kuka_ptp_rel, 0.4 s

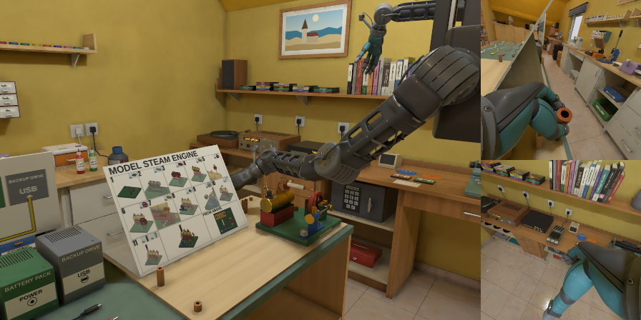R joints 2 135 11 105 -66 77 -61, 492 -417 559, 36 33 -87, 4 -94 -34, 96, tips 15 -12 123, 21 106 124, 4 106 125, -13 107 122. L joints 40 3 -36 50 -31 -71 143, 734 209 78, 70 -2 -71, -2 -100 1, 15, tips 15 -29 124, 24 -58 126, 6 -61 125, -10 -40 62. Torso joints 595. Base. Camera -122 1103 503, 64 -73 -24, -75 -66 1

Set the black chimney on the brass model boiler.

L: PTP_REL {A1 0.17, A2 2.94, A3 0.45, A4 11.63, A5 3.56, A6 -7.73, A7 -6.83}
L: GRIP(0.5)
L: SET_index({index_x 0.0, index_y 1.0, index_z -0.5})
L: SET_ring({ring_x 0.0, ring_y 0.0, ring_z -1.3})
